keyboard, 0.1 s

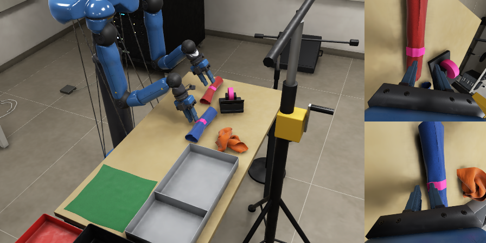R -11 1127 1504, 37 91 -19, 81 -42 -42, 24. L 85 1076 1767, 47 85 -24, 76 -53 -39, 40. Base. Camera 1165, -4 60 80, 100 6 0

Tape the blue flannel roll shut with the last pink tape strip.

R> d1 f2 w1 j1
